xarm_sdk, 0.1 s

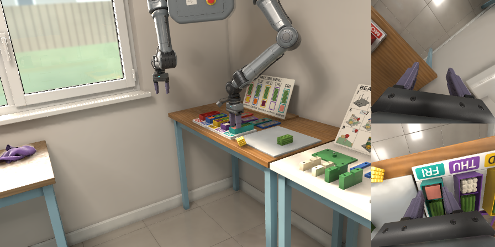R -39 -139 860, 0 0 -100, 77 64 0, 44. L 285 360 993, 0 0 -100, 18 98 0, 66. Base. Camera -1653 -278 1400, 92 24 -30, 22 -97 -9
right.set_servo_cartesian([-38.6, -138.5, 860.0, -180.0, 0.0, 129.7])
right.set_gripper_position(397)
left.set_servo_cartesian([284.9, 359.7, 993.5, 179.9, 0.1, 169.8])
left.set_gripper_position(600)
base.move(0.0, 0.0, 0.0)

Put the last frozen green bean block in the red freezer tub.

right.set_servo_cartesian([-38.5, -138.5, 860.0, -179.9, 0.0, 129.8])
right.set_gripper_position(427)
left.set_servo_cartesian([284.9, 359.8, 993.5, 179.9, 0.1, 169.8])
